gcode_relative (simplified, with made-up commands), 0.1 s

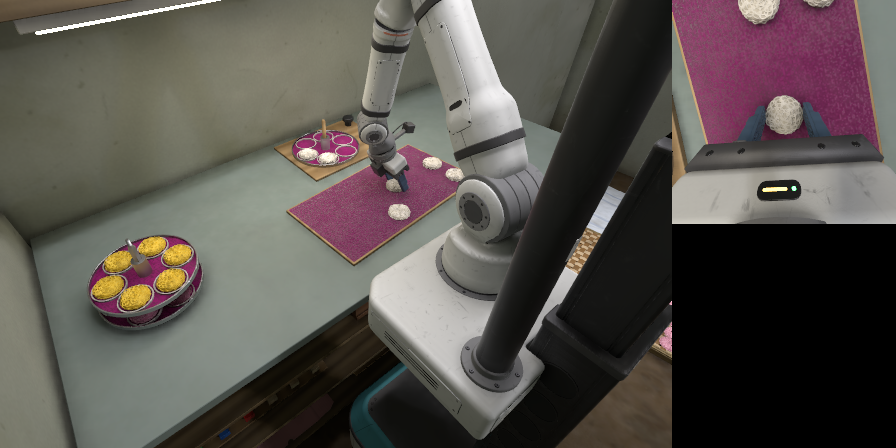R 441 -152 828, -2 -42 -91, -100 6 0, 53. Base. Camera -183 499 1469, 61 -42 -67, -60 -80 -4

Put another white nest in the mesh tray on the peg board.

G91 G1 X3.6 Y1.3 Z8.2 A0.0 B0.0 C0.0 S51.0
